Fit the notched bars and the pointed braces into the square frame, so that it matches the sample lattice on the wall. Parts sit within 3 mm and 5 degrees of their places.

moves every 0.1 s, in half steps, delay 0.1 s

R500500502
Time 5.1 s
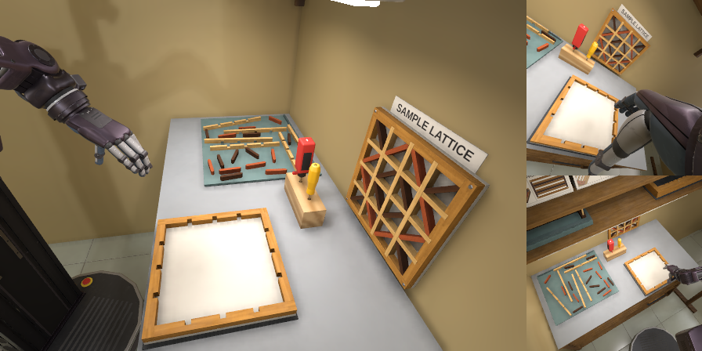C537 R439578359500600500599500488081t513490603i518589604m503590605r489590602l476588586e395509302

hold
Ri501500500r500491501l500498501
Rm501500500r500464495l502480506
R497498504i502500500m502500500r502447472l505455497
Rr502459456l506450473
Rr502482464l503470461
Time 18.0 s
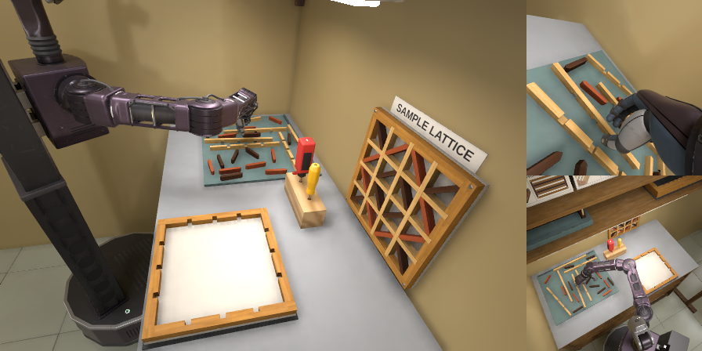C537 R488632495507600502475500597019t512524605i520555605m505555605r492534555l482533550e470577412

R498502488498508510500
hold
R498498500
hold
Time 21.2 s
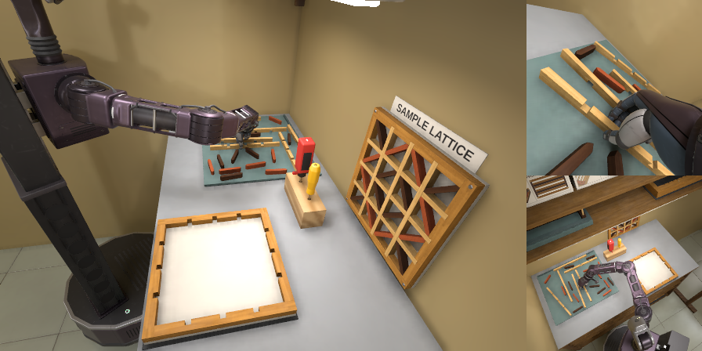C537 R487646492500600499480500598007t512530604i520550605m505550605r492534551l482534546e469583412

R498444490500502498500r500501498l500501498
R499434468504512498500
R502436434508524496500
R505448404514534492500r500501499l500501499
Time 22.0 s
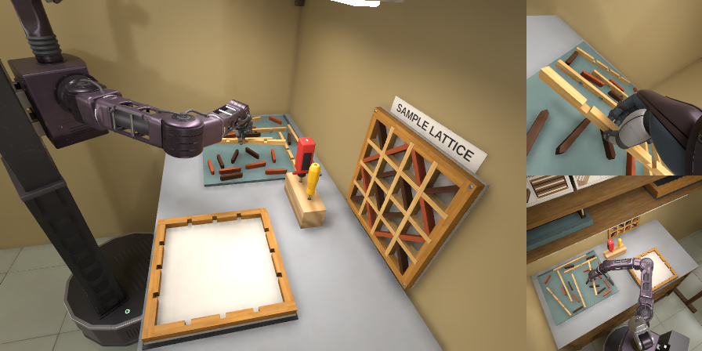C537 R489628470508599511508489599007t512530604i520550605m505550605r492535548l482535543e460576382

R503494384524542489500
R505498386522542491500
R505500386520540493500
R507502386520540497500
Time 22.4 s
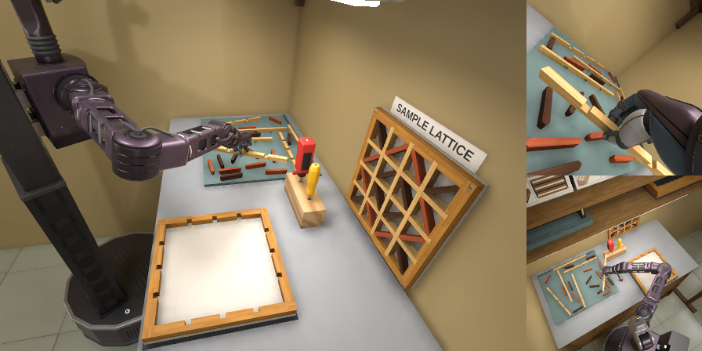C537 R491627447521595523535471589007t512530604i520550605m505550605r492536547l482535543e442574361

R507502386518540501500
R509502386514538502500
R509500388510536504500e423506464
R509500388506536508500
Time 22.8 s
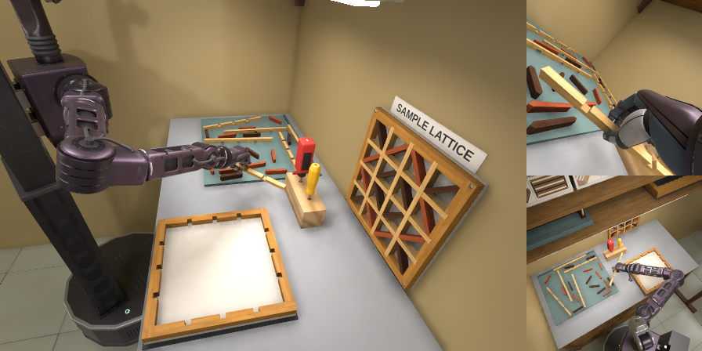C537 R493627424529592528556460572007t512530604i520550605m505550605r492536547l482535543e425573350

R509500388504536510500
R509500388500536512500
R511498390496536514500
R511498390494534514500
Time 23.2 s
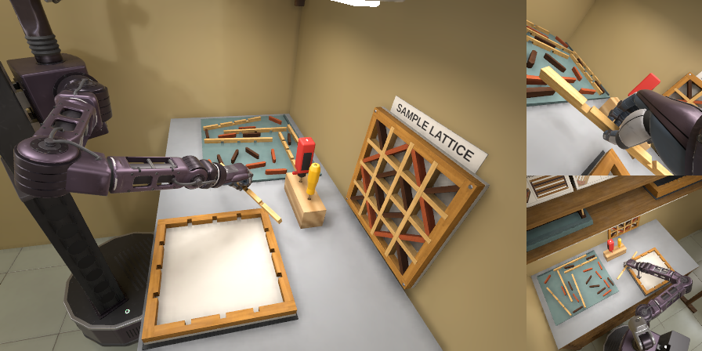C537 R495627401529593524575462555007t512530604i520550605m505550605r492536547l482535543e413571346

R511500388492534514500
R511502390492534512500
R511502394492534510500e492488500
R511504406492532508500e494490500
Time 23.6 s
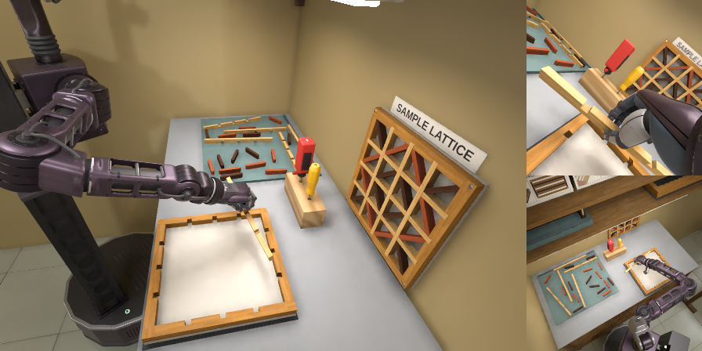C537 R497627379525596513589472537007t512530604i520550605m505550605r492536547l482535543e407567345

R508506420494528504500e496494500
R506510446496518502500e500498500
R501516474498510500500
R500516496
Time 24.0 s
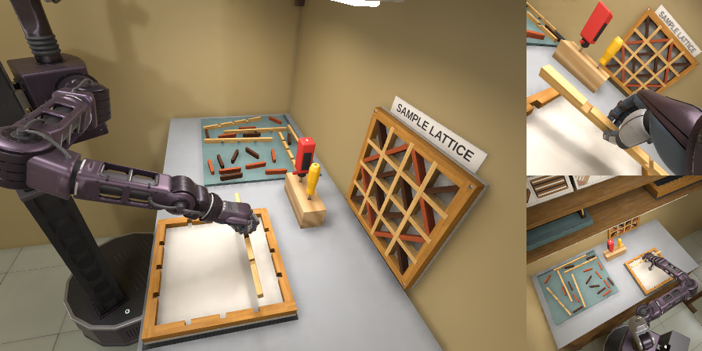C537 R499629362523597506595476521007t512530604i520550605m505550605r492536547l482535543e406566344

hold
R500502504
hold
hold
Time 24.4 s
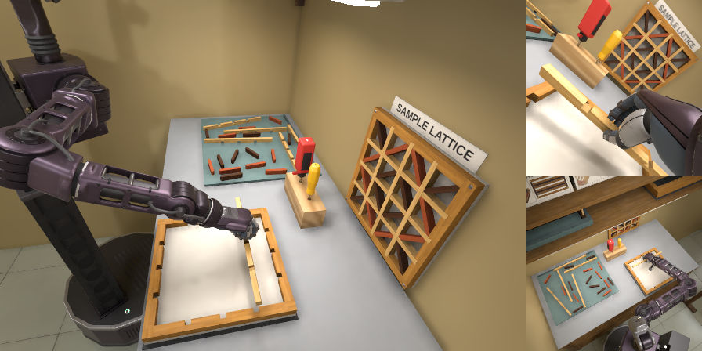C537 R499631361523597505595476520007t512530604i520550605m505550605r492536547l482535543e407566345

hold
hold
R502500506
R502500508
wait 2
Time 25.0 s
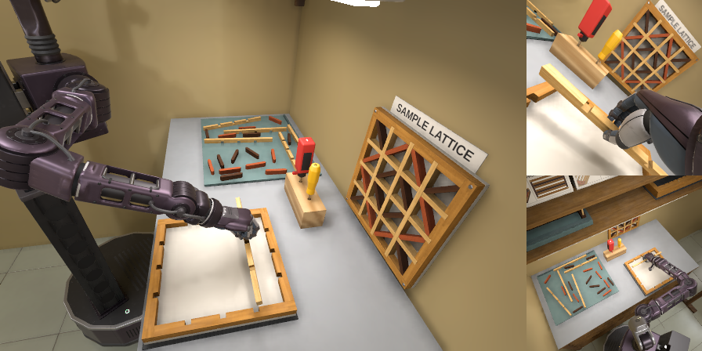C537 R499631361523597505595476520007t512530604i520550605m505550605r492536547l482535543e407566345

Rt500512496
hold
R500500504498500500500
R500506504496500498500
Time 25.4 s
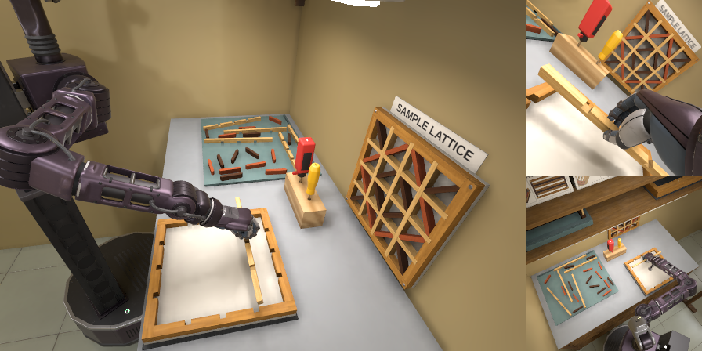C537 R499631361523597505595476520007t512530605i520550605m505550605r492536547l482535543e407566345

R498510504496502496500
R498512504496502496500e502508500
R496512506e496518498
R498512508496500498500e498524498
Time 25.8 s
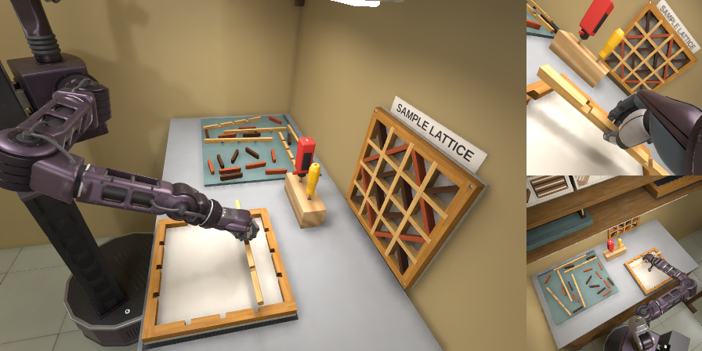C537 R499633361525597503595475519007t512530605i520550605m505550605r492536547l482535543e407567345

R498510506496500496500
R498512504494502496500
R498512504
R498512504496502498500
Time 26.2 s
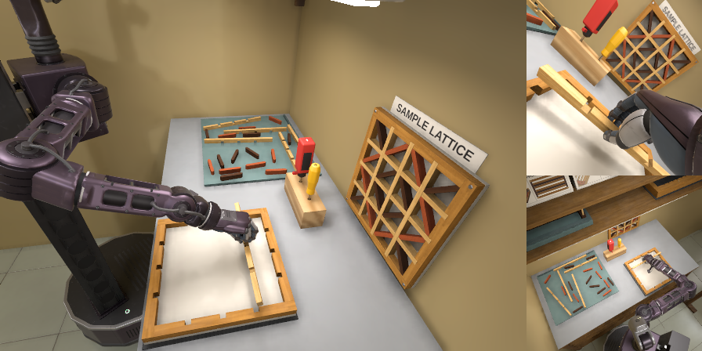C537 R499635361527596500594473520007t512530605i520550605m505550605r492536547l482535543e405573344

R500512504496500498500
R500510504
R500512504
R500512504
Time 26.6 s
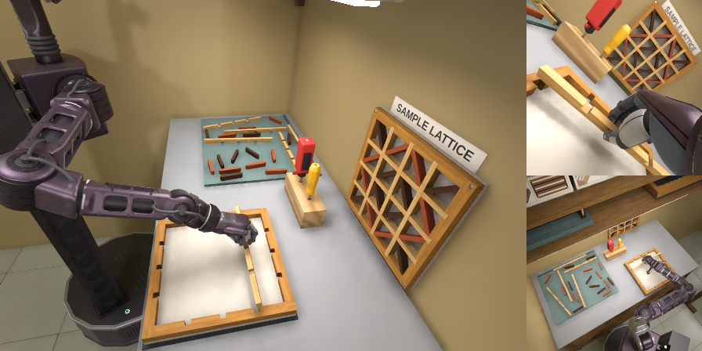C537 R499638361528596498594473520007t512530605i520550605m505550605r492536547l482535543e404578344

R500512504
R500510504
R500510502
R500510502
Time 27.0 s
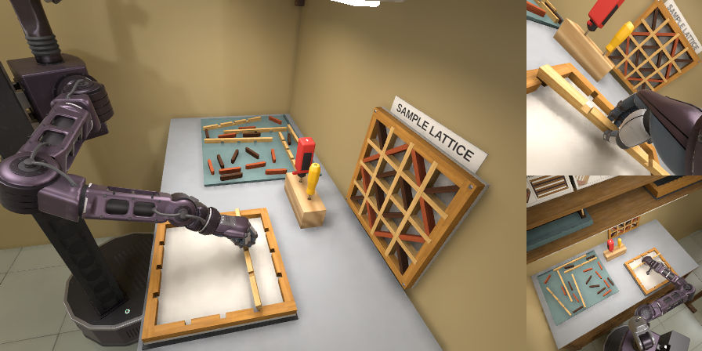C537 R499640362528596498594473520007t512530605i520550605m505550605r492536547l482535543e404580344

R500506500
R498502500
R496500500
R494500502500500502500
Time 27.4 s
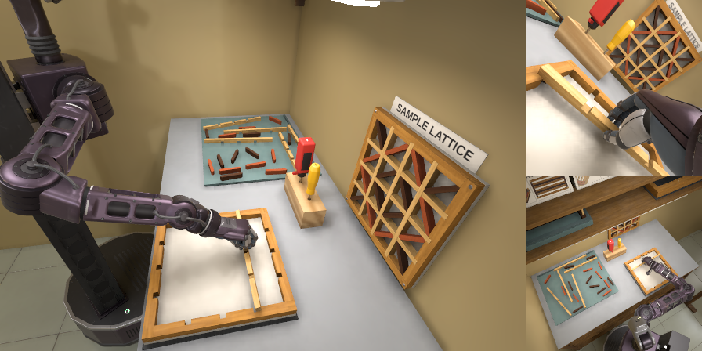C537 R499642361529596498594472520007t512530605i520550605m505550605r492536547l482535543e404581344

R496502502498500508500
R502500502496500516500
R504502504495500522500
R504502504495500524500
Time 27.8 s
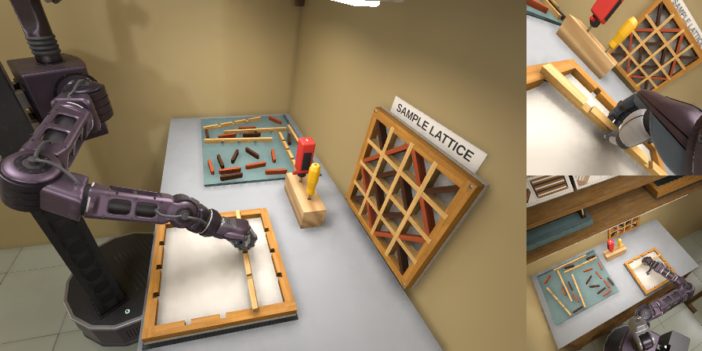C537 R498642361524597497595477520007t512530604i520550605m505550605r492536547l482535543e406577344

R504504504495500524500
R504506504493500522500
R504510504496500516500
R502512504
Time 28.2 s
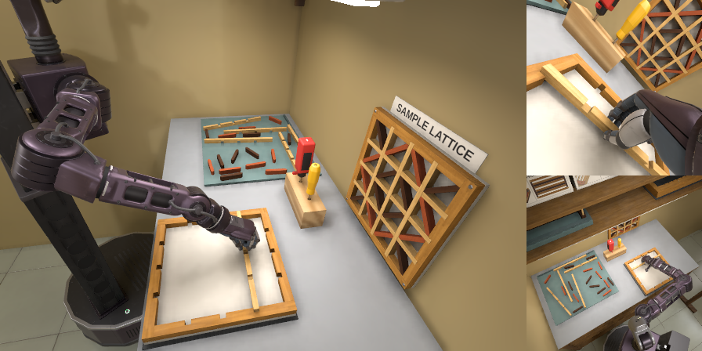C537 R499643361508599494598494521007t512530604i520550605m505550605r492536547l482535543e416567347

R500512504
R498510504
hold
hold
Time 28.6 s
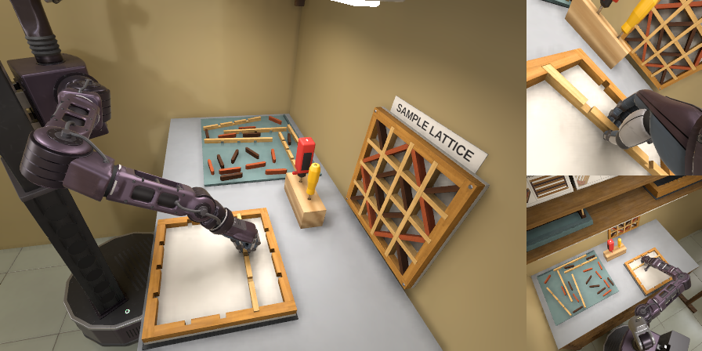C537 R499645361505600493598497521007t512530605i520550605m505550605r492536547l482535543e418568348

hold
R500500504t501506498i499497499m500497499
Rt501500500i500499500m500499500
Rt500498500i500502500m500502500
Rt500496500i500504500m500504500
Rt500496500i500505500m500505500
Rt500496500i500503500m500503500
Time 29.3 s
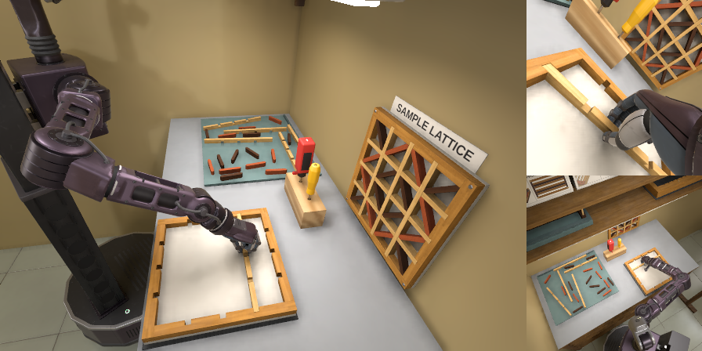C537 R499646361505600493598497521012t512527605i520552605m505552605r492536547l482535543e418568348

Rr500499501l500500502
Rr500498505l500498504
Rr500499504l501498505
Rt501500500l500499503
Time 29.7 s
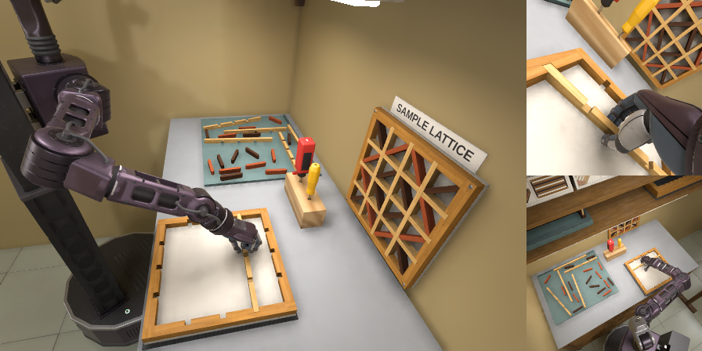C537 R499646362505600493598497521019t512524605i520555605m505555605r492535549l482535545e418568348

Rr500498503l500500502
R500496502r500498503
R500490502l500500501
R498480502r500501502l501499502
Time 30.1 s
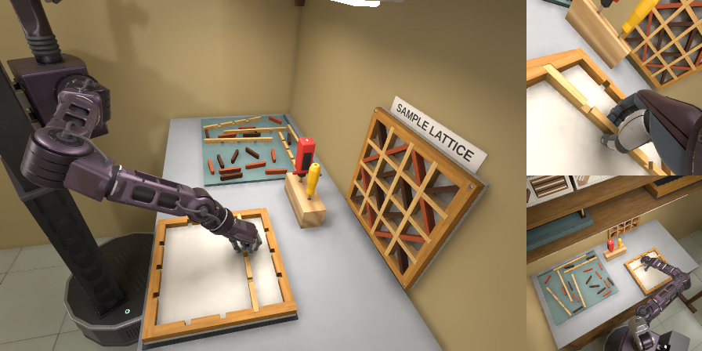C537 R499645361505600493598497521019t513524605i520555605m505555605r492533554l482534548e418568348

R500464510
R503450520
R513446546
R522456579e520502507
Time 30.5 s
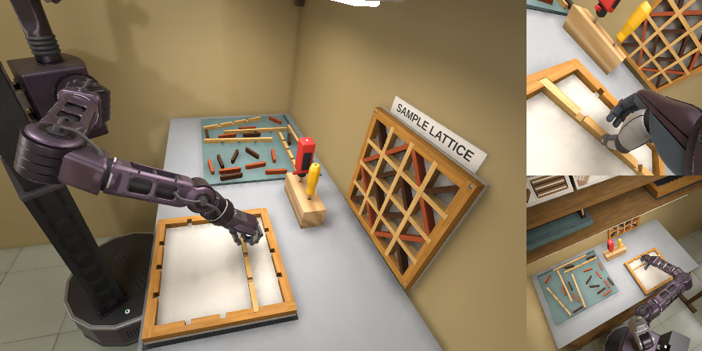C537 R500638363505600493598497521019t513524605i520555605m505555605r492534555l482533550e417565347

R529470605502500502500e540514513
R531480613e553520520
R531488615502500502500
R531492615502500500500
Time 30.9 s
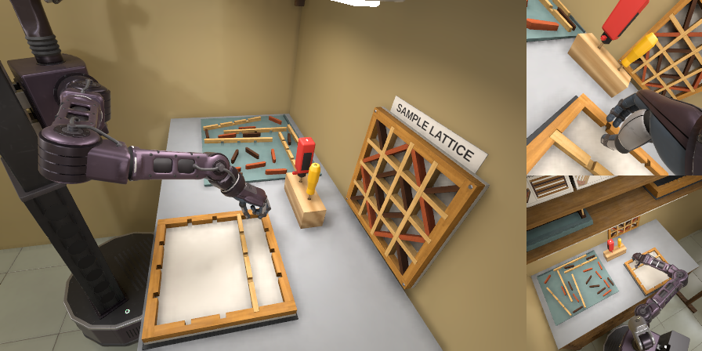C537 R505632383504600494598498521019t513524605i520555605m505555605r492534555l482533550e423566350

R531496613502500500500
R531496613502500500500
R533498615
R533498615502500502500
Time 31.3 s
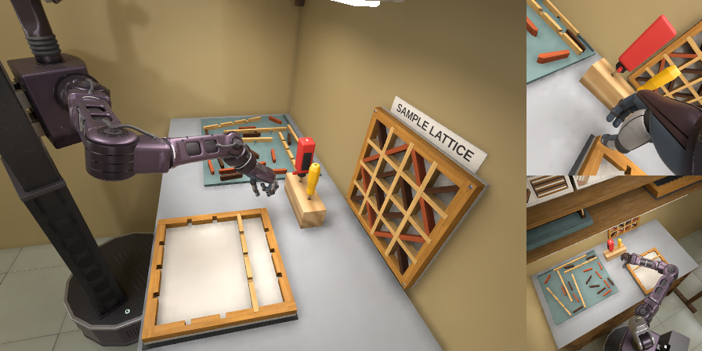C537 R511631405503600495598498520019t513524605i520555605m505555605r492534555l482533550e437570357

R531500615
R529500613502502500500
R531500613502502500500
R531498613502500500500
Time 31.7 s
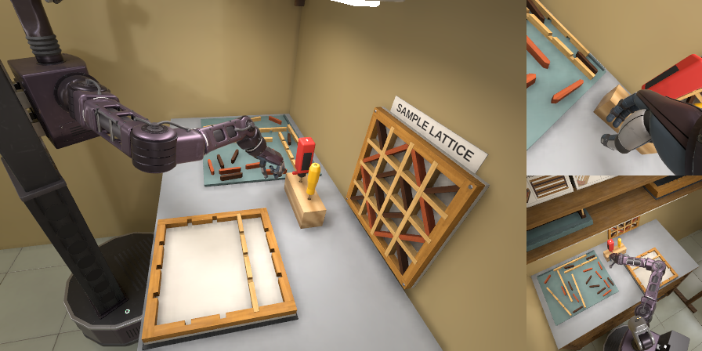C537 R517632425502600496598499520019t513524605i520555605m505555605r492534555l482533550e451575370

R531498615
R529498613502500500500e549514591
R531500615e543508597
R531498611502500500500
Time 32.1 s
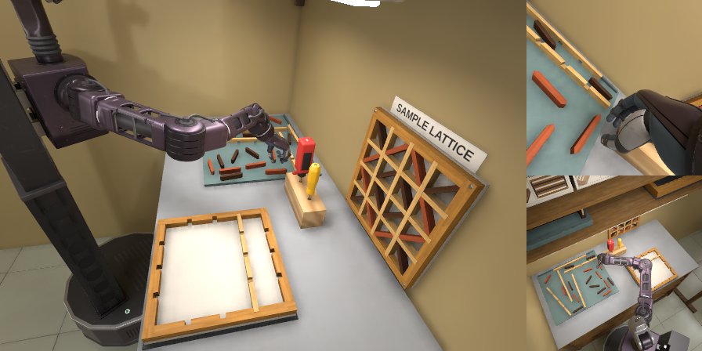C537 R524632450501600497598500520019t513524605i520555605m505555605r492534555l482533550e462579387

R529500613502500500500
R529500613
R529504611
R529506607502500500500
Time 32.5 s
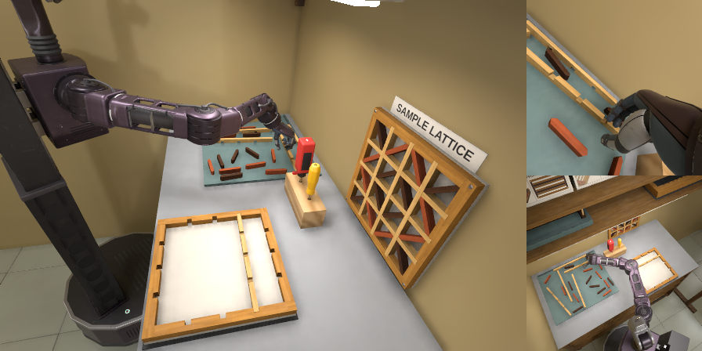C537 R530632472500600498598500519019t513524605i520555605m505555605r492534555l482533550e469581408

R525508597
R520510579
R514512556502500498500
R509514532
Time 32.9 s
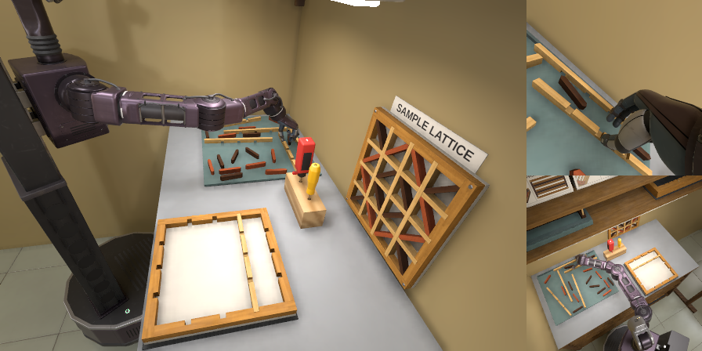C537 R535634490499600499598501519019t513524605i520555605m505555605r492534555l482533550e469583432

R504510516
R500506504
hold
hold
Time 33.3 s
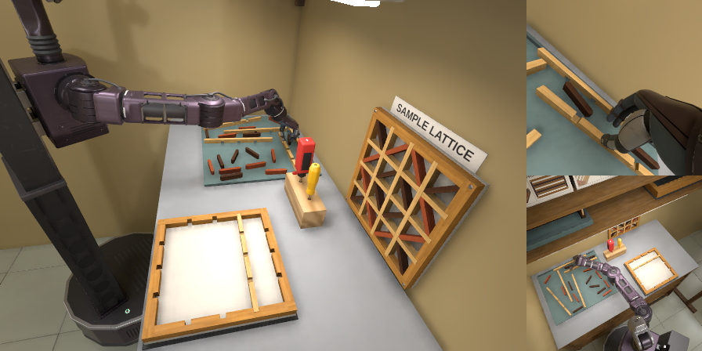C537 R536636493500600500598500519019t513524605i520555605m505555605r492534555l482533550e467584439

hold
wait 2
R496496498
R496496496
hold
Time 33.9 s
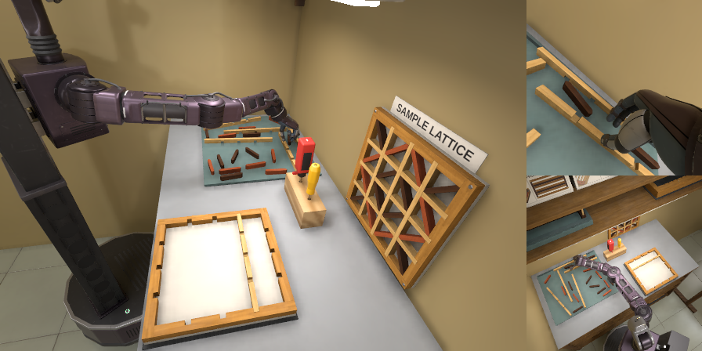C537 R536636493500600500598500519019t513524605i520555605m505555605r492534555l482533550e467585439

hold
hold
R496510500
R496522500
R496532500
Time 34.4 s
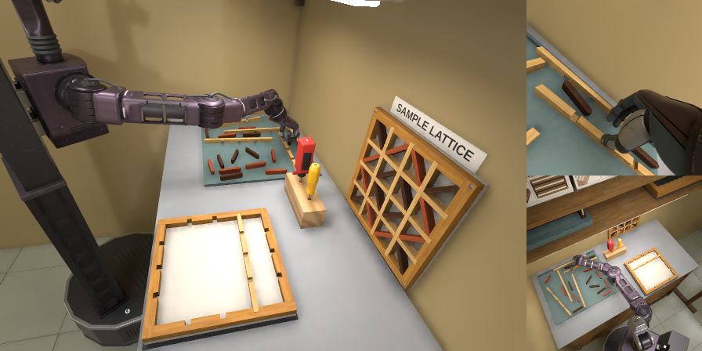C537 R536636493500600500598500519019t513524605i520555605m505555605r492534555l482533550e467585438

R496534502
R496530500
R496526500
R496518500
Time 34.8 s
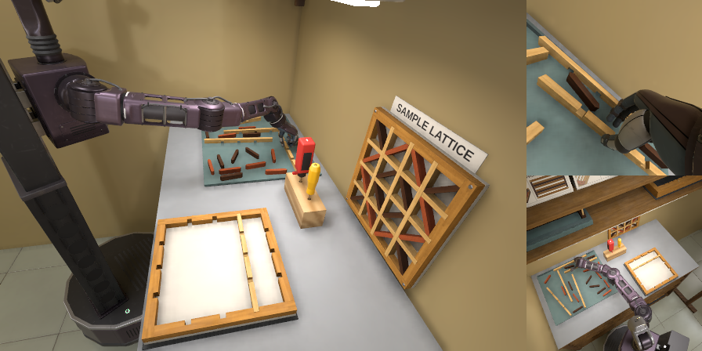C537 R536643493500600500598500519019t513524605i520555605m505555605r492534555l482533550e466588440

R496512500
hold
hold
R498498500
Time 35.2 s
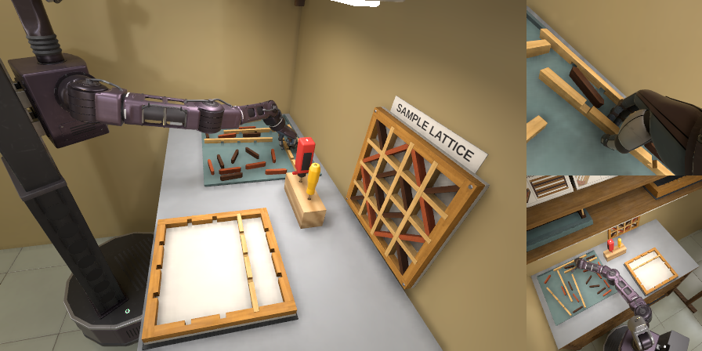C537 R536646493500600500598500519019t513524605i520555605m505555605r492534555l482533550e466590440

hold
hold
Rt500506500i500495500m500495500
hold
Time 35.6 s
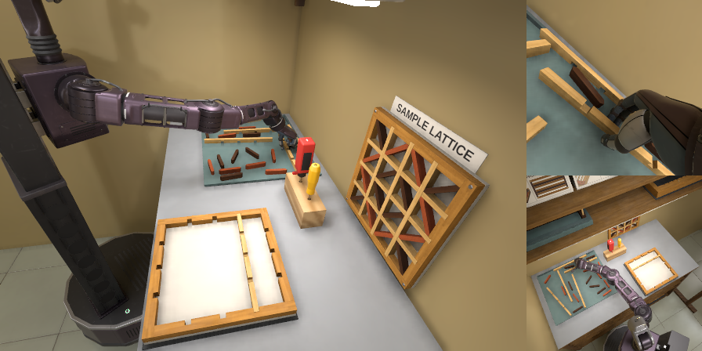C537 R536646493500600500598500519019t513524605i520555605m505555605r492534555l482533550e466590441

Rt500506500i500495500m500495500
Rt500505500i500495500m500494500
Rt500503499i499498499m500498499
Rt501508497i499497498m500497498r500500499l500500499
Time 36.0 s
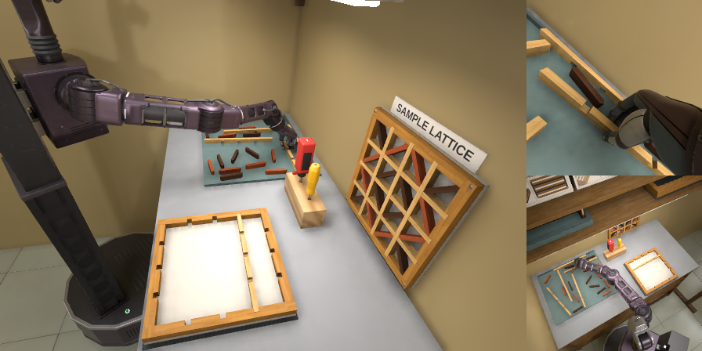C537 R536646493500600500598500519009t513528605i521550606m505550606r492534555l482533550e466590441

Rt501513495i499495498m500495497r500500497l500500498
Rt501514495i499494498m500494497
Rr500500497l501500498
Rt501512496i499493498l501500498
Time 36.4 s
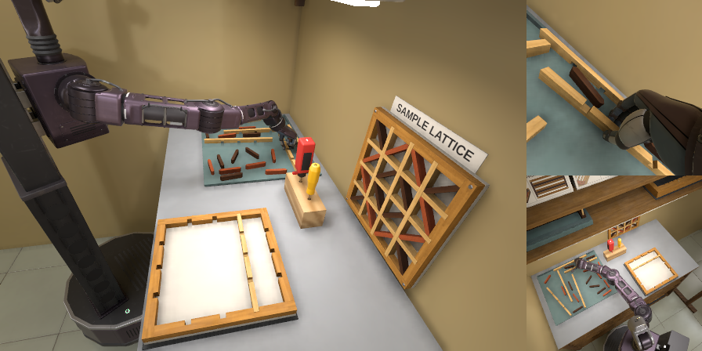C537 R536646493500600500598500519008t513530604i520550605m505550605r492534553l482533548e466590441

Rr500500498
Rr500500498l500500498
R498490500
R498478500r499500498l500500498
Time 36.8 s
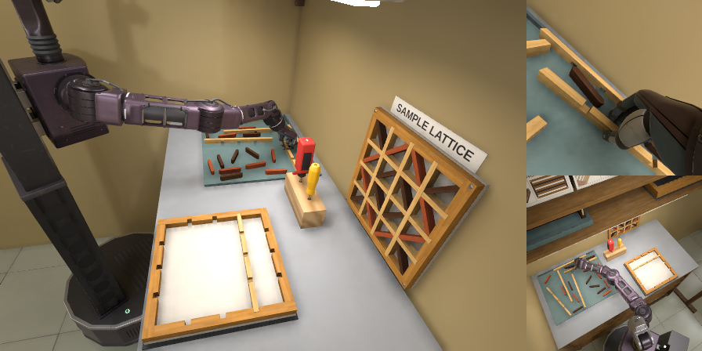C537 R536646493500600500598500519008t513530604i521550605m506550605r492534550l483533546e466590441

R490462500e509474478
R480448499500500498500
R456442497500498498500
R426448492502494496500r500501499l500501499
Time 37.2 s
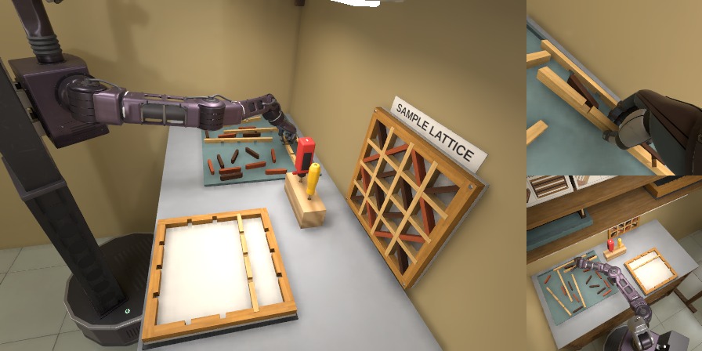C537 R534639493501600500598499519007t513530604i521550605m506550605r492533549l482533544e467586437

R401462479502492494500
R391474467502490494500
R395482451500490494500
R406490437500490494500
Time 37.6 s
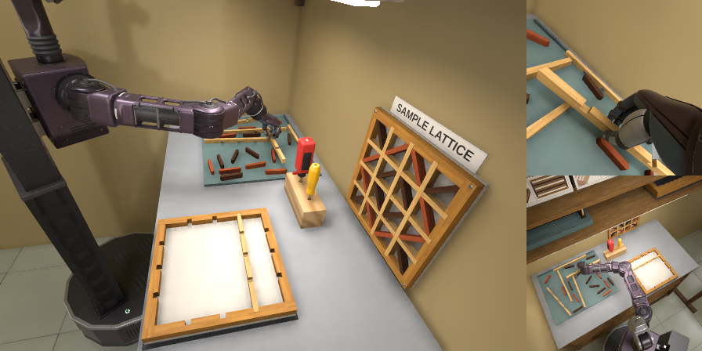C537 R516632488505600502597494525007t513530604i521550605m506550605r492534548l482534544e470582419

R418494420502490494500e483488391
R435496408502490494500
R449496398502490494500
R461498393502490494500
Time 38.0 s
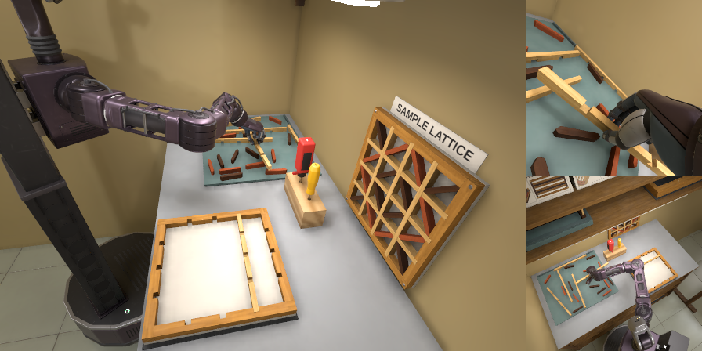C537 R502631472511599503594489531007t513530604i521550605m506550605r492534548l482534544e467580399

R473500389502490496500
R485500388500492496500
R493498388500492496500
R499498386502492496500
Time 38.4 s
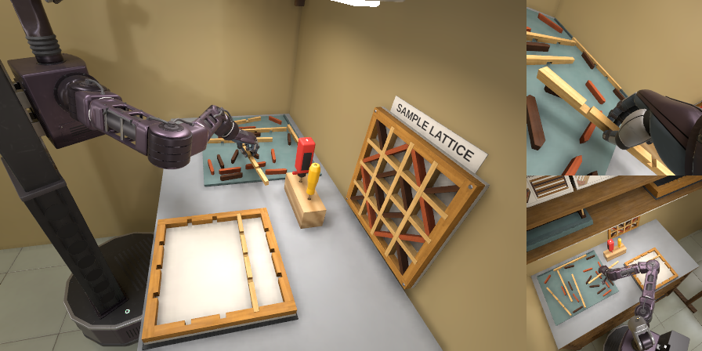C537 R497631450514599506592485536007t513530604i521550605m506550605r492534548l482534544e457577377

R505498388502494496500
R509498388502494496500e420476430
R513498390500494496500
R517498390502494496500
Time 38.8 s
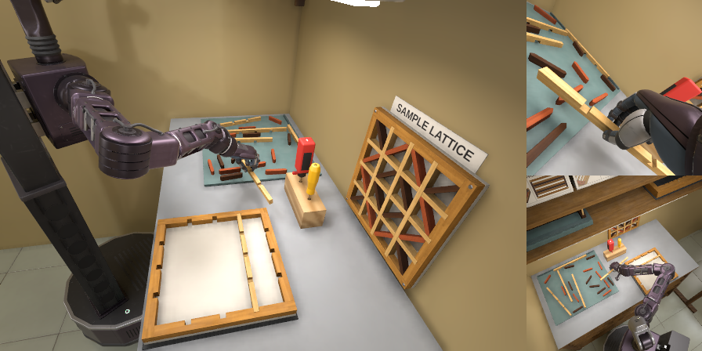C537 R499630428517598508590482541007t513530604i521550605m506550605r492534548l482534544e441571360

R521500391
R523500391502496498500
R523498399500496496500
R523498409500496496500
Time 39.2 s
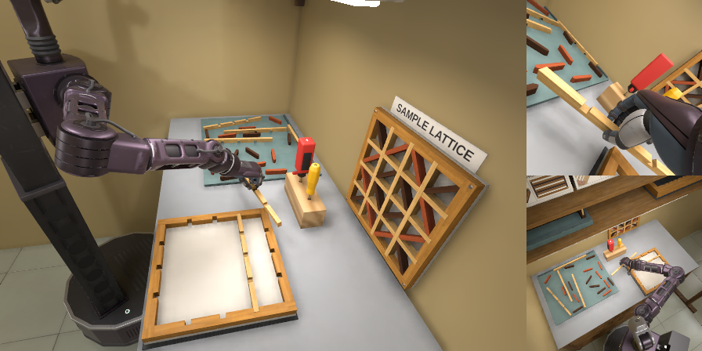C537 R503630406518598510588479543007t513530604i521550605m506550605r492534548l482534544e429565353

R522498419
R524498423500498496500
R526498423500498496500
R524498427502496498500
